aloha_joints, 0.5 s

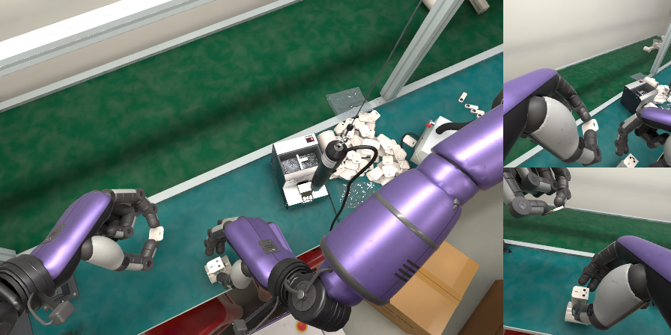R joints 132 20 -110 138 57 -68 149, 563 54 141, 5 47 -88, 99 -16 -3, 44, tips 26 47 218, 41 117 219, 11 117 219, -17 70 116, -37 69 104. L joints 136 58 -112 120 111 -41 50, 660 150 290, -21 -53 -82, -93 36 1, 10, tips 28 -54 196, 31 -103 199, 11 -78 112, -17 -74 101, -38 -72 91. Torso joints 270. Camera 446 19 1056, 32 -15 -94, -43 -90 0
[2.380, 1.009, -1.947, 2.101, 1.930, -0.709, 0.875, 0.06, 0.028, -0.054, 0.196, 0.031, -0.103, 0.199, 0.011, -0.078, 0.112, -0.017, -0.074, 0.101, -0.038, -0.072, 0.091, 2.295, 0.349, -1.919, 2.401, 0.995, -1.186, 2.596, 0.26, 0.026, 0.047, 0.218, 0.041, 0.117, 0.219, 0.011, 0.117, 0.219, -0.017, 0.070, 0.116, -0.037, 0.069, 0.104, 0.270]

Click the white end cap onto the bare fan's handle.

[2.380, 1.006, -1.944, 2.097, 1.940, -0.717, 0.873, 0.00, 0.028, -0.059, 0.194, 0.032, -0.098, 0.196, 0.011, -0.077, 0.113, -0.018, -0.075, 0.100, -0.038, -0.072, 0.091, 2.089, 0.602, -1.981, 2.476, 0.494, -0.944, 2.600, 0.26, 0.026, 0.047, 0.218, 0.041, 0.117, 0.219, 0.011, 0.116, 0.219, -0.017, 0.071, 0.115, -0.037, 0.068, 0.104, 0.270]
